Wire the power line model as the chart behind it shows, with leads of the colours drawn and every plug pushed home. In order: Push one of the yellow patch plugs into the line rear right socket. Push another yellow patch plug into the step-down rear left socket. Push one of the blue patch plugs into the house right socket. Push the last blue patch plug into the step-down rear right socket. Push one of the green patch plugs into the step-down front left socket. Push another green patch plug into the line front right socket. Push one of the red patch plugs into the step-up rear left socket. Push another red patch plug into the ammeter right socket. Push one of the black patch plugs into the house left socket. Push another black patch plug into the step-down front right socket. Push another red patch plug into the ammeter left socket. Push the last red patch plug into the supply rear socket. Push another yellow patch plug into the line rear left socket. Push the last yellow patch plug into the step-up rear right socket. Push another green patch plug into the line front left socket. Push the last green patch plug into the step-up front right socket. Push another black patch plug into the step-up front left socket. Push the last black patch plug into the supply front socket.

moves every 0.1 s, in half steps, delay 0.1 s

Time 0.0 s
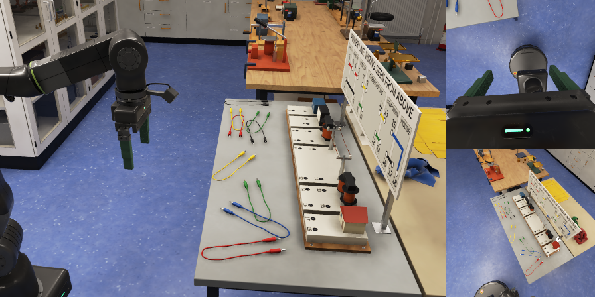C529 R453623460500600500487500401110e363580454

hold
R500494500
R500482500e500482500
R498466501e500464500
R498452499e500456500
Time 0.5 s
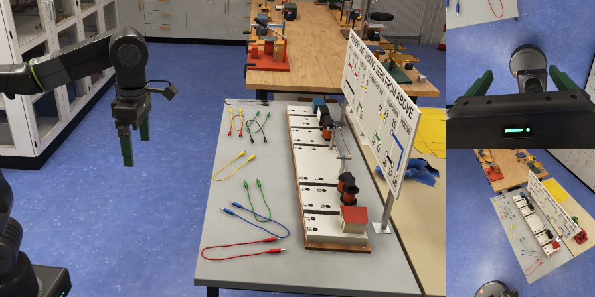C529 R454620460500600500487500401110e363579455

R498448499e502458499
R500452500e502458499
R500456500e500458500
R500458500e500458500
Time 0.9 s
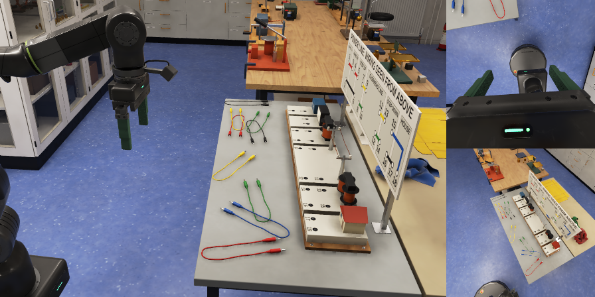C529 R453610460500600500487500401110e363570455

R498464499e498458501
R498480499e498466499
hold
hold
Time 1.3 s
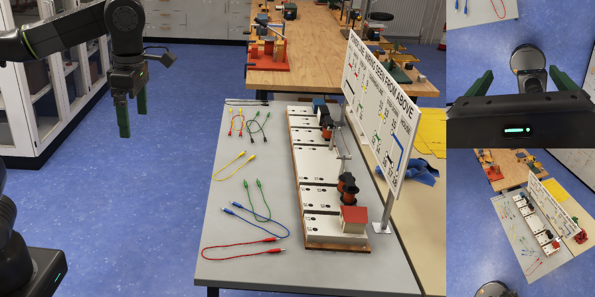C529 R453604459500600500487500401110e362561454

hold
R500498500
hold
B501502500
B502506500
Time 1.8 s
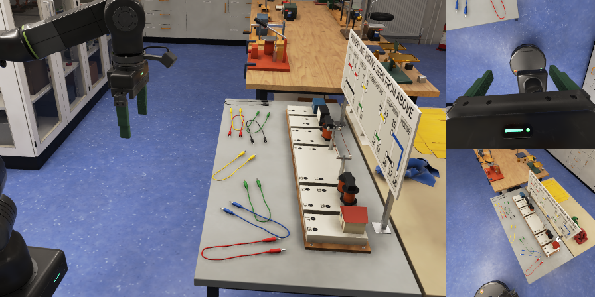C529 R454604460500600500487500401110e363561455

B504512501
B505519501
B507526501
B509532501
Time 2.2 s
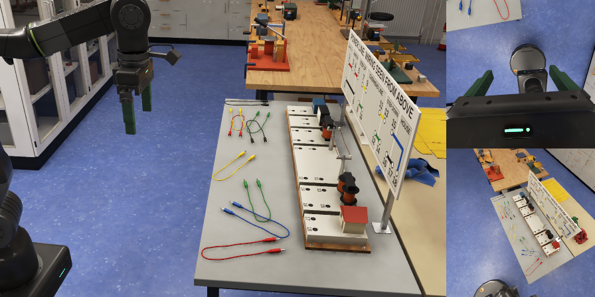C529 R456604467500600500487500401110e366561462

B512537502
B513542502
B514547502
B516552503
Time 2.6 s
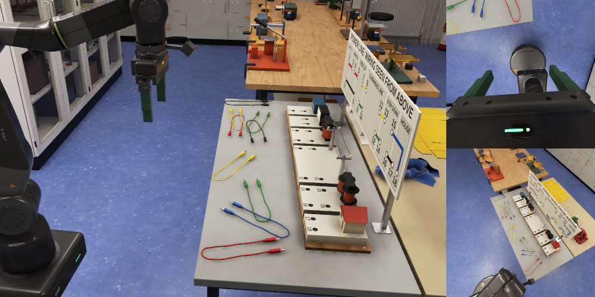C529 R463604482500600500488500401110e371561474

B517557503
B518560503
B519563503
B520566503
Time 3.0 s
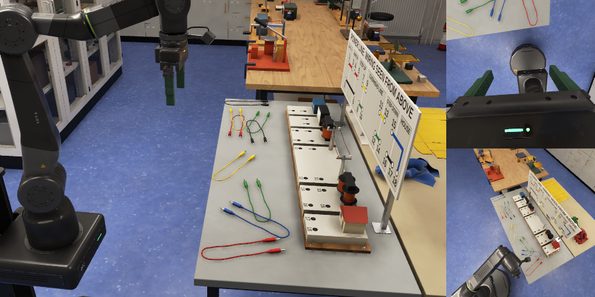C529 R475604510500600500489500401110e384561503

B521569503
B521570503
B521571504
B521571504
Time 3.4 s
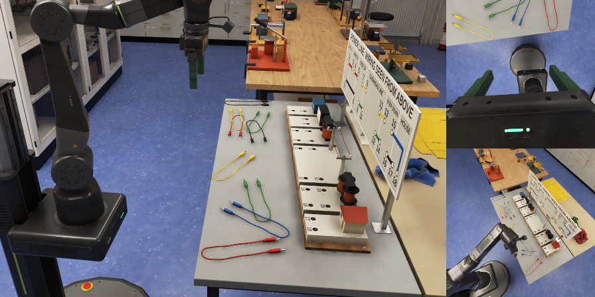C529 R486604535500600500489500401110e393561524

B521571503
B521570503
B521569503
B521568503
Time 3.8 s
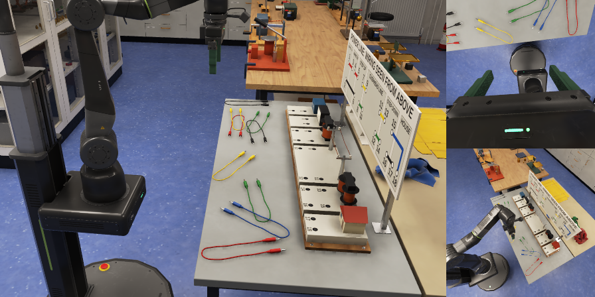C529 R497604566500600500490500400110e405561554

B520565503
B518562503
B517558503
B516555503
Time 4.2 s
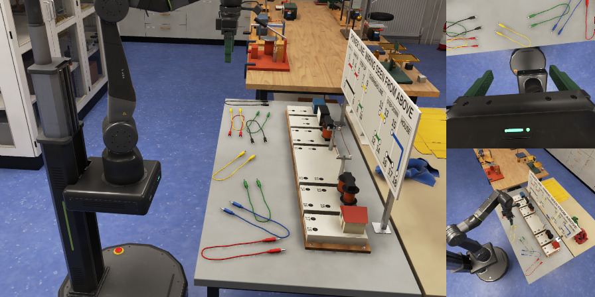C529 R508604593500600500491500400110e416561581

B515550503
B514545502
B512540502
B511535502
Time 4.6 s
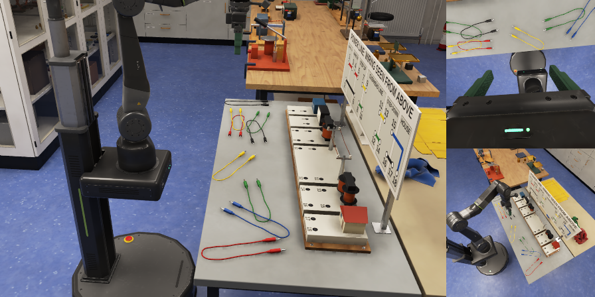C529 R517604616500600500492500400110e426561606

B509529501
B507522501
B504516501
B503510501
